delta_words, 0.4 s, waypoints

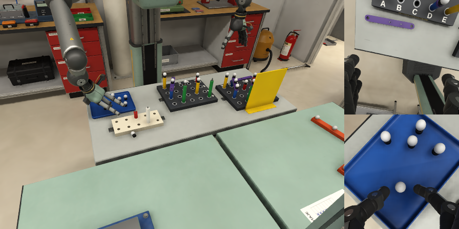R -303 651 815, 18 90 40, 92 -1 -39, 37, tips 0 -28 145, 23 102 130, 0 27 147, -23 98 133. L 376 487 1209, 0 100 0, -87 0 -50, 126, tips 0 76 145, 23 -74 147, 0 -74 147, -23 -74 147. Base. Camera 1540, 3 65 76, 100 -4 0

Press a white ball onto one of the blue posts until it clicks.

R right 2 up 22 away 2 tipnear 20 ccw 3 tipleft 5 open 1t500499500i500502498m500500500r500505496 L right 0 B500500500
